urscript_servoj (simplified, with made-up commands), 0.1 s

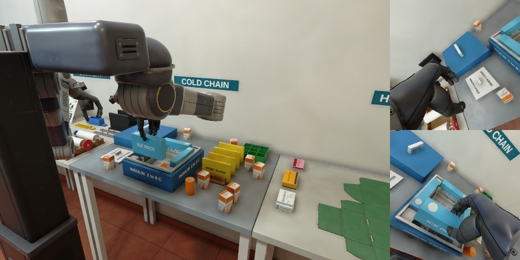R joints 3 72 -90 110 36 -105 102, 380 56 213, 0 2 -100, 100 -3 0, 27, tips 15 27 124, 24 69 125, 7 69 125, -10 43 56, -22 42 51. L joints 53 27 -8 119 32 -113 -24, 383 391 251, 0 -1 -100, -100 0 0, 48, tips 15 -15 124, 23 -78 125, 6 -78 125, -10 -40 66, -21 -39 60. Torso joints 708. Base. Camera -312 -538 589, 82 44 -36, 47 -88 0
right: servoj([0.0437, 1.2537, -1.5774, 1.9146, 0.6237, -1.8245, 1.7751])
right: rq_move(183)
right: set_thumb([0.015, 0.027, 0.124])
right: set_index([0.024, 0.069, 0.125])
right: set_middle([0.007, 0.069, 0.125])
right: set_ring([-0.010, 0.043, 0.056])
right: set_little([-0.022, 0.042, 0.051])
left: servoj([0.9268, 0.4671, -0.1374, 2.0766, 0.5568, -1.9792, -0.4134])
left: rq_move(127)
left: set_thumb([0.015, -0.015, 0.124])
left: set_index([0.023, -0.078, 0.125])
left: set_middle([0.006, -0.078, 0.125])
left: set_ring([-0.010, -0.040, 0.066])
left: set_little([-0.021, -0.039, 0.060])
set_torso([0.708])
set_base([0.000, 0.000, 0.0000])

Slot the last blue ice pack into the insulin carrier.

right: servoj([0.1082, 1.2065, -1.6297, 1.9550, 0.5490, -1.7595, 1.8044])
right: rq_move(222)
right: set_thumb([0.018, 0.057, 0.112])
right: set_index([0.021, 0.053, 0.120])
right: set_middle([0.005, 0.054, 0.118])
right: set_little([-0.021, 0.041, 0.051])
left: set_thumb([0.015, -0.014, 0.124])
left: set_index([0.023, -0.079, 0.125])
left: set_middle([0.007, -0.078, 0.125])
left: set_ring([-0.010, -0.040, 0.067])
left: set_little([-0.021, -0.039, 0.059])
set_base([0.000, 0.000, -0.0001])
